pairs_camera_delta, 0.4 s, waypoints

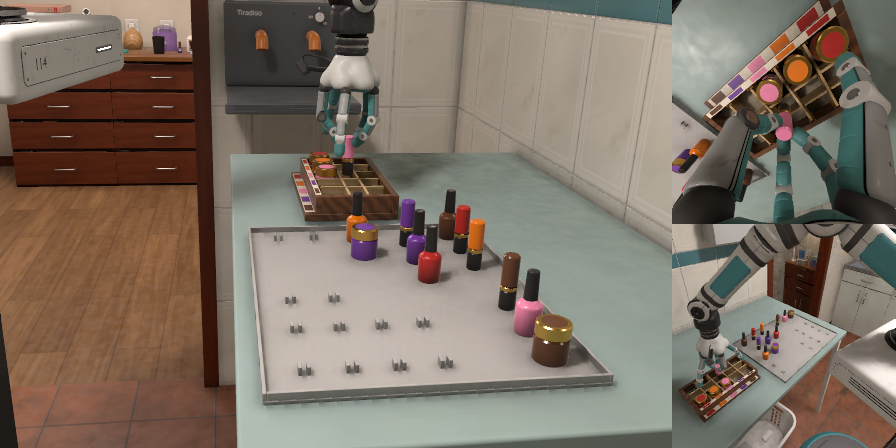R 23 -155 1300, -3 95 33, 99 -2 14, 16, tips 0 -16 146, 89 -29 145, 10 13 146, -9 12 146, -89 -29 145. Base. Camera 394, 3 -94 -33

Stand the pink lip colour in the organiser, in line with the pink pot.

position x=-1 y=+28 z=+10 rotation rx=+0.0 ry=+0.0 rz=-0.1 grip=-14 thumb thumb_x=+0 thumb_y=+10 thumb_z=-5 index index_x=+0 index_y=+0 index_z=+0 middle middle_x=-6 middle_y=-7 middle_z=-5 ring ring_x=+5 ring_y=-8 ring_z=-5 little little_x=-1 little_y=-1 little_z=+0 | base forward=+0 left=+0 turn_left=+0.0
